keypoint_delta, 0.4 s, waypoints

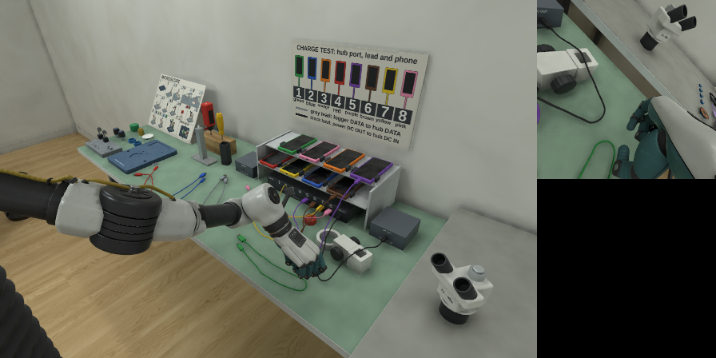R 66 634 571, 0 100 0, 85 0 -52, 13, tips 18 27 106, 17 67 108, 7 44 74, -10 40 66, -22 40 59. Base. Camera 1442, -2 52 85, 100 4 0

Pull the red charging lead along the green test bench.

R433497560505499494496499508t500504500i501493499m500500500r500500499l501499501 B500500500
